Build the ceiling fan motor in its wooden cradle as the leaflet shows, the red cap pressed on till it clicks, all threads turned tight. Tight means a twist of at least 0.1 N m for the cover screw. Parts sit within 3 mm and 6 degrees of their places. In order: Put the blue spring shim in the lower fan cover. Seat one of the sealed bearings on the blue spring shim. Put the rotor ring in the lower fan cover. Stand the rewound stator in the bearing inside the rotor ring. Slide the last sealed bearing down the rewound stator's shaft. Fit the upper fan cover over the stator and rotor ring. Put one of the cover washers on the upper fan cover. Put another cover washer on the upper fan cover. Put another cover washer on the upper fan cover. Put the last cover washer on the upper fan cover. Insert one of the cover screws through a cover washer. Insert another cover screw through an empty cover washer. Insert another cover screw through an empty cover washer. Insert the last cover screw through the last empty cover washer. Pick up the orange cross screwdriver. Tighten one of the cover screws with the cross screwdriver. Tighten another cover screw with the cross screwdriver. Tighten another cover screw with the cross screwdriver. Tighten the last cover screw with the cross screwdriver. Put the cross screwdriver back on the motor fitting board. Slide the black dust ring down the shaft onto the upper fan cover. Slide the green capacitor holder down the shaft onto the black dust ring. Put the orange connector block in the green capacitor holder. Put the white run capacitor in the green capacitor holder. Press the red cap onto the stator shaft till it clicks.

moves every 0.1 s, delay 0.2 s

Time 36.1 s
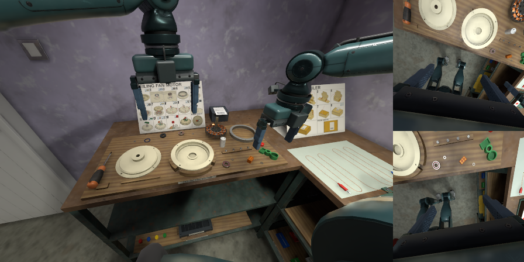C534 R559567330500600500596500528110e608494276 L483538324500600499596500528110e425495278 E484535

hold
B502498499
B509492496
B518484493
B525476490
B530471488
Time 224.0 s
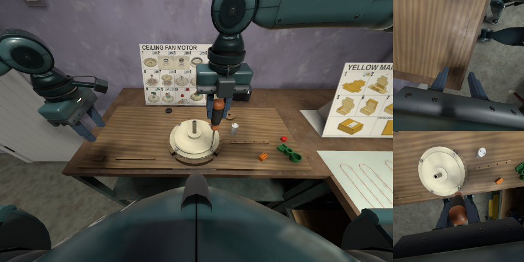C548 R513561320500600500599500516029e586502300 L424575317501600500500500400046e371518263 E500548

R500500500500441500500e501512505
R500500500500441500500
R500500500501441500500
R500500500501441500500e501510504
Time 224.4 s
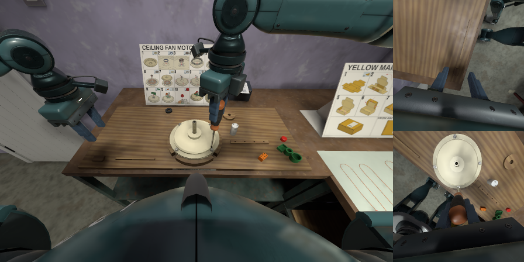C548 R513561320500600500550500587029e587508302 L424575317501600500500500400046e371518263 E500548

R500500500500440499500
R500500500500441499500
R500501500500441500500e500509503
R500500500501441500500
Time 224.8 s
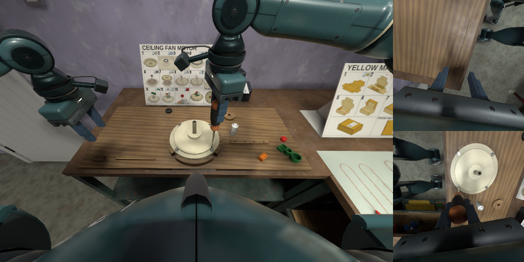C548 R513561320501600500465501594029e586513304 L424575317501600500500500400046e371518263 E500548

R500499500501441500500
R500500500500441500500
R501500500500441500500e500508502
R500500500500441500500
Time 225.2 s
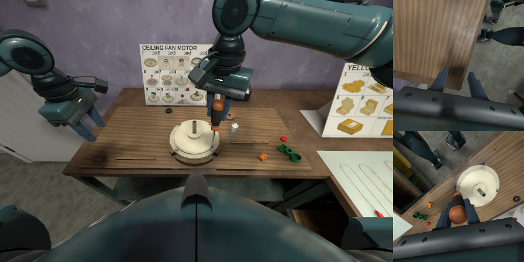C548 R513561320501600501406500533029e586517306 L424575317501600500500500400046e371518263 E500548

R500500500500441500500
R500501500500441500500e500508502
R500500500500441500500
R500499500501444500500
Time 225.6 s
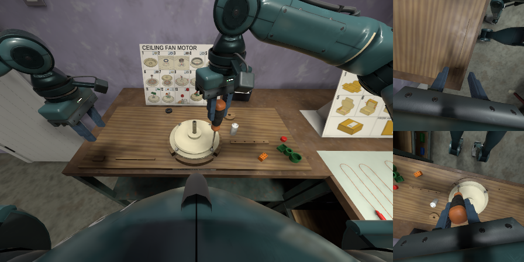C548 R513562320500600500414500448029e586522307 L424575317501600500500500400046e371518263 E500548

R500500500500465500500
R500500500500487500500
hold
hold
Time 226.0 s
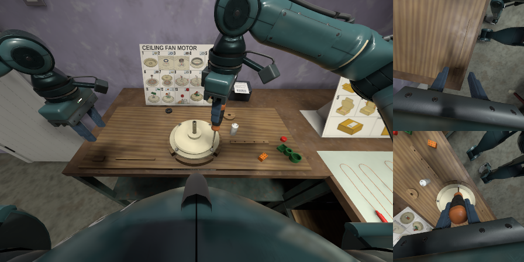C548 R513562320500600500462500407029e585525308 L424575317501600500500500400046e371518263 E500548

R500500499
R500502499
R500506499
R500510500500504500500
R500507500500524500500e501498499
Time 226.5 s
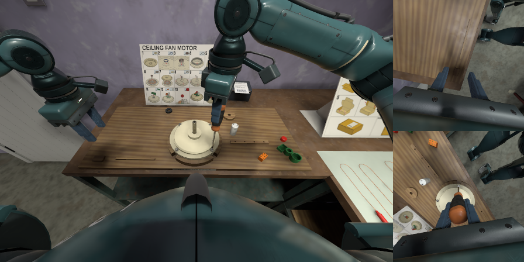C548 R513562319500600501463501407029e585525308 L424575317501600500500500400046e371518263 E500548

R500505501500547500500e501492498
R500505501500557500500
R500505501500559500500
R499505501500560500500
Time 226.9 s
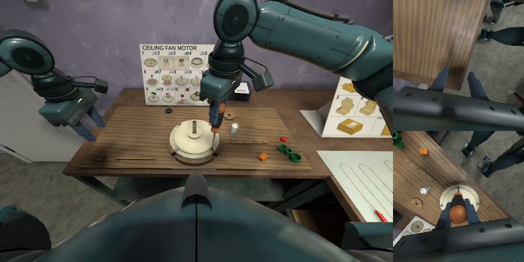C548 R513563319500600501433501425029e586524308 L424575317501600500500500400046e371518264 E500548

R499505501499560500500e500492498
R499505500500560500500e502490497
R500505500500560500500e503492497
R500505501500559501500e501495498
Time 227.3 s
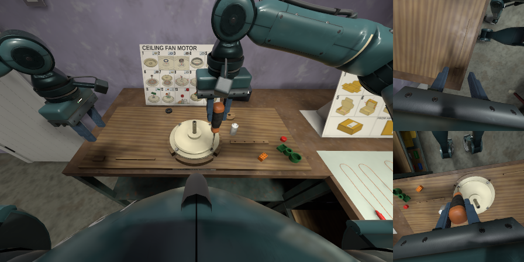C548 R513563320501600500400501503029e586521307 L424575317501600500500500400046e371518264 E500548

R499505501499560501500e501495498
R499505501500560501500e501492497
R499505500500560501500e502493497
R499505500500560501500e503494497
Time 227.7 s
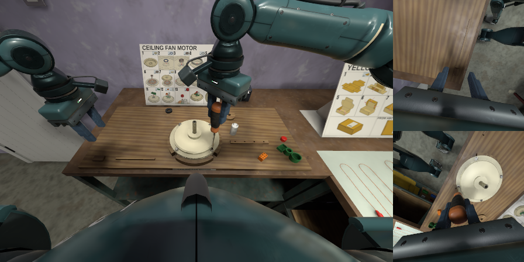C548 R513563320502600500439501579029e586517306 L424575317501600500500500400046e371518264 E500548

R499505501500560501500e502491496
R499505501500559501500e502491496
R499505501500560501500e502492496
R499505501500560501500e502490495
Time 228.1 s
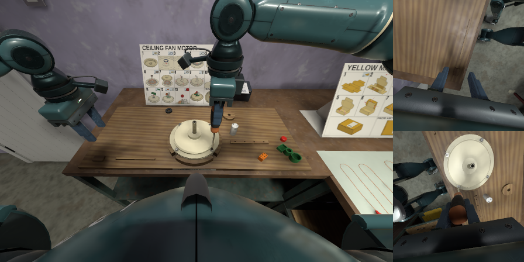C548 R513563320502600499522500598029e586512305 L424575317501600500500500400046e371518264 E500548

R499505501501560501500
R499505500501560501500
R499505501501559501500
R499505501501560501500e501488494
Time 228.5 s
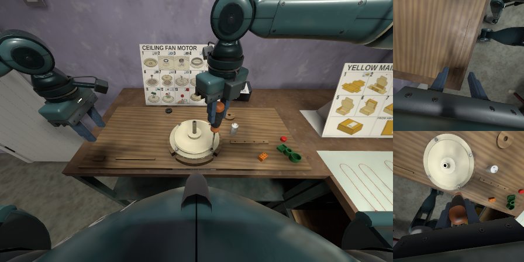C548 R513564320501600499589500545029e586507303 L424575317501600500500500400046e371518264 E500548

R499505501501560501500e500486493
R499505501501559501500e499486493
R499505501501559501500e498487493
R499505501501560501500e497486492
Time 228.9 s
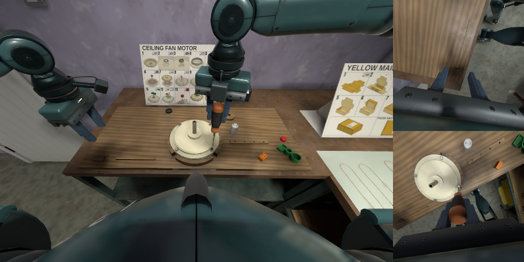C548 R513564319501600499592499460029e586502300 L424575317501600500500500400046e371518264 E500548

R499504501501556501500e496486492
R499499501501535501500
R499493501501509501500
R499493501501478501500
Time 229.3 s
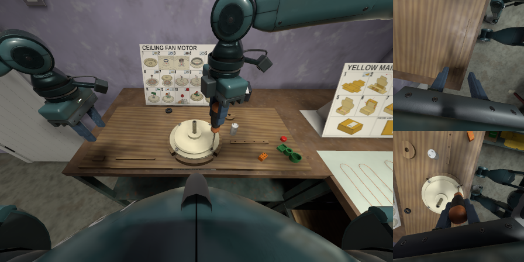C548 R513563319500600500530500405029e584496297 L424575317501600500500500400046e371518264 E500548

R500496500500454500500
R501500500500444500500e504514508
R501500501500442500500
R500500500500441500500
